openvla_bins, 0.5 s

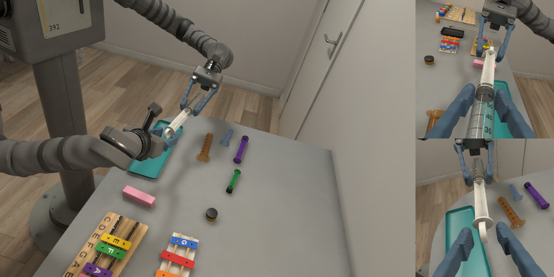R -121 -7 813, 27 -11 96, 91 36 -22, 35. L -58 -100 921, -42 81 -42, -90 -41 13, 30. Camera 688, 17 -75 -64

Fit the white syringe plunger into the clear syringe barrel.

128 128 128 128 128 128 5 128 128 128 128 128 128 0
